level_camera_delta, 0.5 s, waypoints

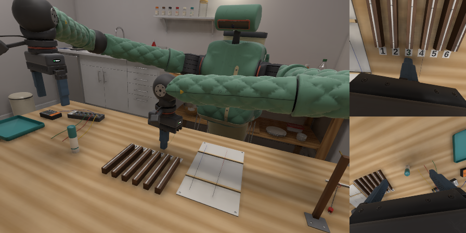R -341 180 512, 0 100 0, -86 0 51, 110. L -15 354 563, 0 100 -1, -85 0 53, 0. Camera 382, 3 39 92, 100 -7 0

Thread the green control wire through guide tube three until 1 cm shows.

R500500500500500500500 L498500492500504500500
